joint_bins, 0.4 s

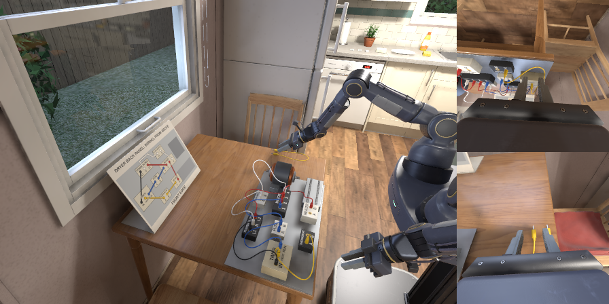R joints 1 70 -36 85 -40 -36 -146, 654 -326 55, 76 6 -65, 8 -100 0, 40. L joints 78 39 28 146 -14 -38 -54, 324 329 120, 64 -1 -77, 0 100 -1, 22. Torso joints 574. Base. Camera 496 908 837, 29 -78 -56, -93 -36 2

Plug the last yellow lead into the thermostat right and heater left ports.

136 144 132 107 126 130 132 65 128 128 128 128 128 128 128 50 128 128 128 128
